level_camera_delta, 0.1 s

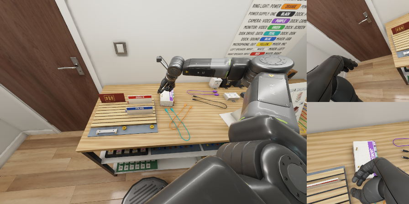R 48 423 519, -51 85 -13, 47 40 79, 9, tips 15 35 125, 23 59 125, 7 59 126, -10 40 66, -22 40 59. L -429 106 -19, 0 100 0, 50 0 -87, 96, tips 15 12 123, 21 -106 124, 4 -106 125, -13 -107 122, -28 -104 102. Base. Head -30 44. Camera 583, 1 71 70, 100 -1 0

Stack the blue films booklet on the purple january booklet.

R467499477515480484499t500500500i500500500m500500500r500500500l501499501 L500500500 B500500500
